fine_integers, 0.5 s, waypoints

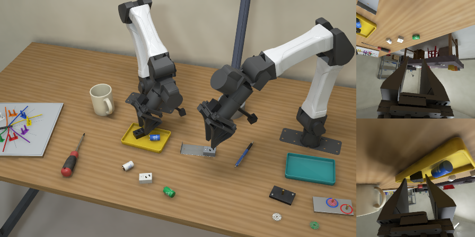R 222 -246 25, 51 -44 -74, 63 77 -2, 44. L 332 41 162, 50 -47 -72, 72 69 5, 33. Camera 1179 331 1054, -68 -32 -67, -39 92 -4
22174,-24589,2540,8075,22925,-3444,4396,33155,4095,16195,9684,22023,-3229,3252

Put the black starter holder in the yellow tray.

20411,-22926,10348,8075,22925,-3444,4394,33173,4061,16244,9679,21995,-3244,3252
